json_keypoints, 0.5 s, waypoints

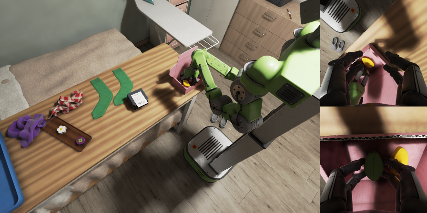R 514 -25 35, 10 3 -99, 0 100 3, 34, tips 18 -25 146, 18 25 146, -18 24 146, -18 -25 146. L 449 122 151, 11 0 -99, 67 74 7, 50, tips 19 33 147, 18 -33 147, -18 -33 146, -18 33 147. Base. Camera -10 798 1057, 39 -37 -85, -62 -78 5
{"right": {"points": [502.0, -28.5, 154.8, 514.2, -52.7, 34.8, 514.1, 1.7, 36.2], "thumb": [18.1, -25.4, 145.9], "index": [18.4, 25.0, 146.1], "middle": [-18.4, 24.3, 146.1], "ring": [-18.4, -24.7, 146.1]}, "left": {"points": [436.1, 122.0, 270.0, 472.4, 148.1, 153.2, 425.6, 96.0, 148.1], "thumb": [18.5, 33.1, 146.6], "index": [18.4, -33.0, 146.7], "middle": [-18.4, -32.9, 146.5], "ring": [-18.4, 33.2, 146.5]}, "base": [0.0, 0.0, 0.000]}

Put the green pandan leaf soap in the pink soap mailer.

{"right": {"points": [501.4, -29.6, 141.8, 514.2, -45.9, 22.0, 514.1, -6.3, 23.1], "thumb": [17.9, -14.0, 142.4], "index": [18.9, 9.5, 141.1], "middle": [-17.9, 9.3, 141.2], "ring": [-17.9, -8.7, 141.1]}, "left": {"points": [436.2, 122.3, 270.3, 472.4, 148.7, 153.5, 425.5, 96.3, 148.4], "thumb": [18.5, 33.1, 146.7], "index": [18.4, -32.7, 146.3], "middle": [-18.4, -33.2, 146.5], "ring": [-18.4, 33.0, 146.6]}, "base": [0.0, -0.1, 0.000]}
